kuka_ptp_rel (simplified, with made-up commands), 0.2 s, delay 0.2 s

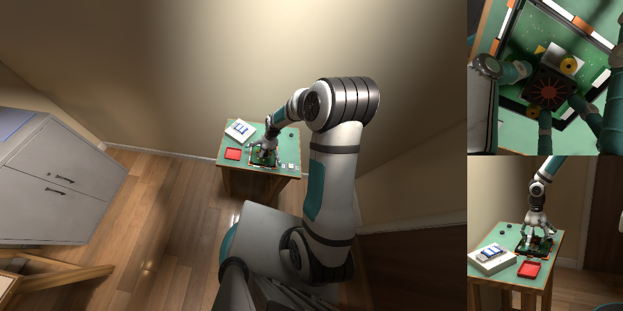R joints -21 39 109 0 33 36, 528 184 51, 0 0 -100, 97 -26 0, 59, tips 0 -37 147, 109 -35 133, 22 30 146, -22 30 146, -111 -36 131. Torso joints 704. Camera 7 209 834, 48 16 -86, 31 -95 0

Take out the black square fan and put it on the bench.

GRIP(36.2)
SET_thumb({thumb_x 0.0, thumb_y 3.1, thumb_z -0.4})
SET_middle({middle_x 0.4, middle_y 1.4, middle_z -0.2})
